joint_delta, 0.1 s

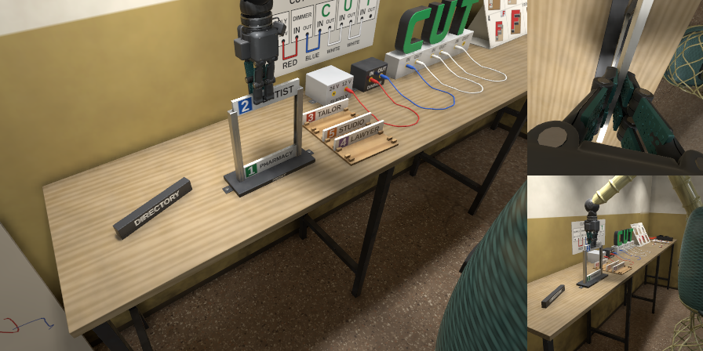R joints 152 -10 11 101 5 -50 -72, 721 -47 245, 0 0 -100, -99 13 0, 7. Torso joints 635. Base. Camera 161 385 613, 60 -45 -66, -64 -77 -5

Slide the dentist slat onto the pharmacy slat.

R475492495513508539493493 B500500500
